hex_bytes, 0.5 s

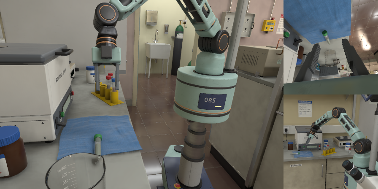R -98 180 535, 9 90 -43, 99 -1 17, 48. Camera 311, 1 34 94, 100 -4 0

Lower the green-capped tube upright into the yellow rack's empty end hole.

7076F8C047EE7927D2678
